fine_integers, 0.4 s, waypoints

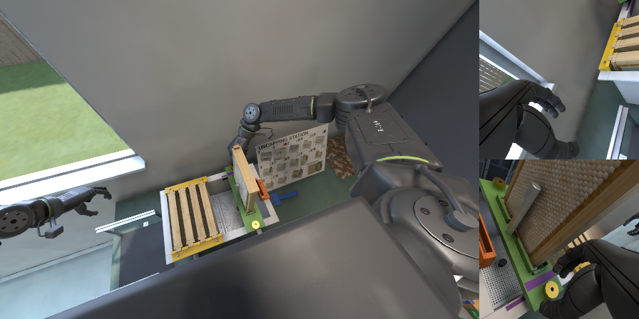R 455 -141 303, 0 1 -100, -49 87 1, 39, tips 13 13 104, 19 65 105, 6 65 105, -8 34 55, -18 33 50. L 424 360 336, 0 0 -100, -82 58 0, 42, tips 13 -12 104, 20 -67 106, 5 -67 105, -8 -33 56, -18 -33 50. Base. Head -19 57. Camera 120 -22 865, 51 -18 -84, -33 -94 0
45517,-14069,30350,7966,-30373,-92,3941,1257,1303,10445,1948,6480,10547,569,6530,10517,-813,3399,5536,-1770,3254,5013,42394,35989,33557,14440,-27899,-41,4225,1281,-1187,10438,2006,-6676,10569,537,-6666,10510,-825,-3349,5569,-1788,-3288,5007,0,0,0,-3375,9989

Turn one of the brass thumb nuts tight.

45958,-11252,29127,10701,-29475,-55,4034,1262,1312,10446,1950,6463,10545,572,6533,10518,-814,3399,5538,-1751,3256,5025,42422,35949,33545,14434,-27849,36,4238,1293,-1194,10440,2007,-6712,10565,531,-6719,10626,-830,-3349,5571,-1768,-3289,5019,-34,-28,0,-3364,9988
